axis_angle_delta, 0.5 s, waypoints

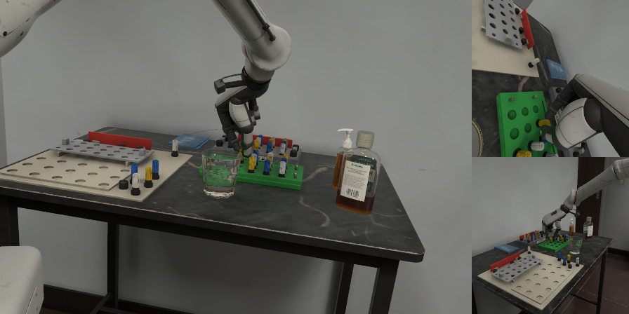R 711 -468 810, 10 -27 -96, 94 33 1, 5, tips 21 46 177, 23 81 179, 9 62 100, -14 58 89, -30 57 80. Base. Camera -288 -203 1078, 93 -24 -27, -22 -97 9

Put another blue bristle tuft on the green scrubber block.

position: -0.9 6.1 1.9; rotation: 0.56 0.83 0.01 0.9; gripper: 2.2; thumb: 0.0 -1.0 0.0; index: -0.1 1.4 0.0; middle: 0.0 0.0 0.5; ring: 0.0 0.0 0.4; little: 0.0 0.0 0.3
